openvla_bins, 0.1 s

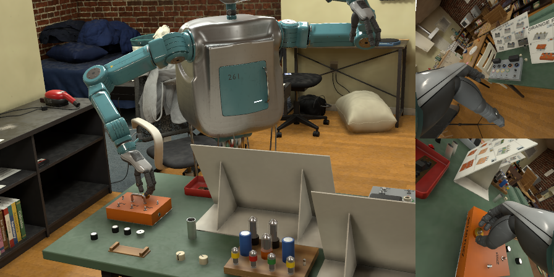R -210 172 1892, 6 95 31, 67 20 -72, 22, tips 13 29 124, 24 66 125, 6 66 125. L 533 -336 1952, 6 95 31, -41 -26 88, 96, tips 15 12 123, 21 -106 124, 4 -106 125. Base. Camera 807, -6 -95 -31

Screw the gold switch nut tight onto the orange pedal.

128 128 128 127 101 120 80 128 127 128 128 129 128 128 128 128 128 128 128 128 128 128 255 128 128 128 128 128 128 128 128 128 128 128 128
